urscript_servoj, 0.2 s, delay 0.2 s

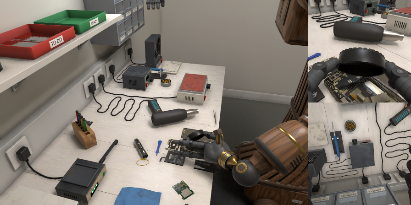R joints 89 -20 20 8 -111 -65, 703 30 1181, -7 12 -99, 3 99 12, 126, tips 0 -75 145, 23 74 147, 0 74 147, -23 74 147. L joints -12 46 52 149 -75 -36, 424 499 806, 70 -70 -17, -71 -70 -4, 61, tips 0 42 145, 23 -103 129, 0 -37 148, -23 -103 129. Torso joints 787. Camera 370 1184 1402, 26 -80 -54, -96 -29 -3
servoj([1.5603, -0.3577, 0.3446, 0.1394, -1.9288, -1.1362]) # right
rq_move(0) # right
set_thumb([0.000, -0.075, 0.145]) # right
set_index([0.023, 0.074, 0.147]) # right
set_middle([0.000, 0.074, 0.147]) # right
set_ring([-0.023, 0.074, 0.147]) # right
servoj([-0.2122, 0.8072, 0.9151, 2.6046, -1.3044, -0.6365]) # left
rq_move(131) # left
set_thumb([0.000, 0.042, 0.145]) # left
set_index([0.023, -0.103, 0.129]) # left
set_middle([0.000, -0.037, 0.148]) # left
set_ring([-0.023, -0.103, 0.129]) # left
set_torso([0.787])

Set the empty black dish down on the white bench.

servoj([-0.3302, 0.8933, 1.1316, 2.5963, -1.1023, -0.5635]) # left
rq_move(162) # left
set_thumb([0.000, 0.033, 0.144]) # left
set_index([0.023, -0.105, 0.127]) # left
set_middle([0.000, -0.022, 0.147]) # left
set_ring([-0.023, -0.105, 0.127]) # left
